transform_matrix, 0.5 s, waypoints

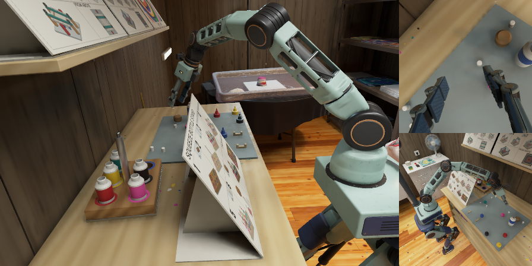R 566 -476 1012, 42 -26 -87, -57 -82 -3, 60. Base. Camera 432 651 1342, 4 -92 -40, -100 -1 -7
matrix: 0.710 -0.566 0.418 0.566 -0.506 -0.824 -0.256 -0.476 0.489 -0.030 -0.872 1.012; gripper: 0.060
base: 0.000 0.000 0.000

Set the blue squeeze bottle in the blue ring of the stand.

matrix: 0.617 -0.717 0.325 0.506 -0.634 -0.697 -0.334 -0.605 0.466 -0.001 -0.885 0.980
